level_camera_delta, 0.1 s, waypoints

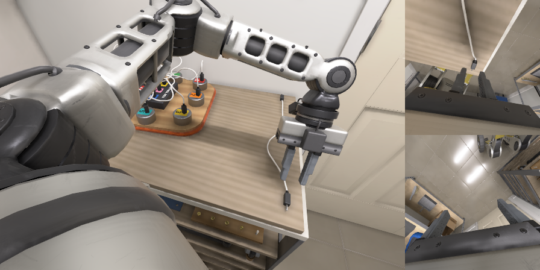R 479 131 -169, 0 100 0, -66 0 75, 110. L 198 342 231, -14 91 -39, 95 1 -30, 29. Base. Head 49 44. Camera 423, 0 69 73, 100 0 0

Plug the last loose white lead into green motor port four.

R500500500 L504504494499502499500 B500500500 E500500
